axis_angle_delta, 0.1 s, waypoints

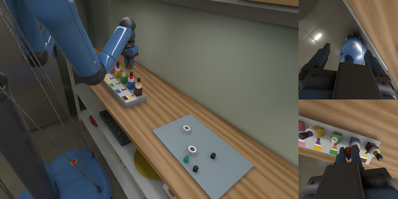R 479 23 170, 11 6 -99, 45 -89 0, 18. L 227 449 116, 3 4 -100, 66 -75 -1, 94. Base. Camera 9 -704 555, 55 61 -57, 78 -61 10

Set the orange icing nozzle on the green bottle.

right position: -0.2 4.8 -2.6; rotation: -0.39 0.65 0.65 7.5; gripper: 1.3
left position: 0.0 -0.1 0.0
base: 0.0 0.0 0.0
